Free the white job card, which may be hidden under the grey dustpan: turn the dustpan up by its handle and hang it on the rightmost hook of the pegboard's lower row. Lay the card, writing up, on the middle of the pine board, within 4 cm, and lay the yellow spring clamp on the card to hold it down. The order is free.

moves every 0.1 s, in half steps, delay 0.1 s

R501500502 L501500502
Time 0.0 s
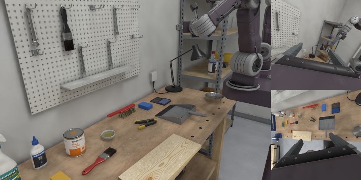C520 R605533571459590490544530585110e690489555 L565520518507507600600498493110e611490478

R504500514500504500500 L503510507499504503500
R510500531500510500500 L508526516498512505494
R516498548500518500500 L510544526496520511500
R518500558500522500500 L512562534493526514490
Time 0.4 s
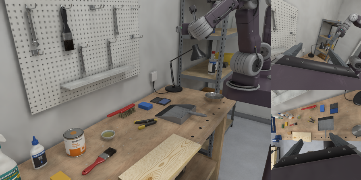C520 R607533576458590492550530581110e690489555 L566525521515509599599502485108e607491478

R520500561500522500500 L513574538492530517500
R522500561502522499500 L516576539492532517496
R525500559502524499500 L518576538492532517500
R528500560502524499500 L517578536491532518496
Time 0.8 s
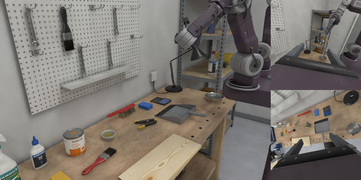C520 R611533589457590499562530572110e690489553 L569541529535516592592512463096e596495478

R530500559500524500500 L519578535491532518500
R531500558500522500500 L519578535491532519496
R533500557502522499500 L518576534491532519500
R534500555502524499500 L517576532492530517496
